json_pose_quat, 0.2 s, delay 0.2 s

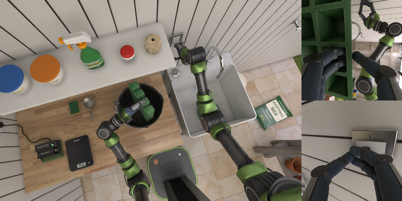R 851 -190 363, 86 7 -50, 50 4 87, 0, tips 0 -4 145, 12 5 146, -12 5 146. L 575 106 414, 40 -86 -32, -2 -36 93, 4, tips 0 9 145, 12 -13 146, -12 -11 144. Camera 368 118 1307, 22 -6 -97, -29 -96 0
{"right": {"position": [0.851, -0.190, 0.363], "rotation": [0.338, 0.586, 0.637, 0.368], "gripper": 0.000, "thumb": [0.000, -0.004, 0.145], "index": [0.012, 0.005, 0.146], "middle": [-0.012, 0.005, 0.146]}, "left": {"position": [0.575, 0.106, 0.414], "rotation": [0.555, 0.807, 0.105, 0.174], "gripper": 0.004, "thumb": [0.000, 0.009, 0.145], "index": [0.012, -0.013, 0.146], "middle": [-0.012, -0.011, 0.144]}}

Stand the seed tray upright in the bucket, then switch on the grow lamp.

{"right": {"thumb": [0.000, -0.003, 0.144], "index": [0.012, 0.004, 0.146], "middle": [-0.012, 0.004, 0.146]}, "left": {"position": [0.575, 0.105, 0.403], "rotation": [0.555, 0.807, 0.104, 0.174], "gripper": 0.000, "thumb": [0.000, 0.004, 0.143], "index": [0.012, -0.007, 0.143], "middle": [-0.012, -0.007, 0.143]}}
